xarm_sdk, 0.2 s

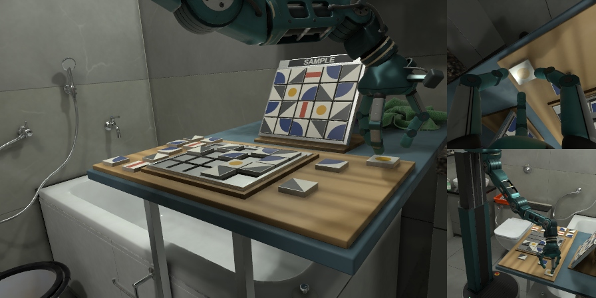R 651 -229 57, 3 0 -100, -61 79 -2, 53, tips 0 -35 152, 30 17 153, -30 17 153. Base. Camera 43 -473 211, 62 75 -24, 75 -65 -8
arm.set_servo_cartesian([651.4, -229.0, 56.7, -179.0, 1.6, -142.5])
arm.set_gripper_position(306)
arm.move_thumb(0.0, -35.1, 152.4)
arm.move_index(30.1, 17.4, 152.9)
arm.move_middle(-30.2, 17.4, 152.8)
base.move(0.0, 0.0, 0.0)

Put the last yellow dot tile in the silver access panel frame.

arm.set_servo_cartesian([651.6, -228.1, 53.3, -178.7, 1.6, -142.5])
arm.set_gripper_position(307)
arm.move_thumb(0.0, -35.5, 152.3)
arm.move_index(30.5, 17.4, 152.4)
arm.move_middle(-30.3, 17.0, 152.8)
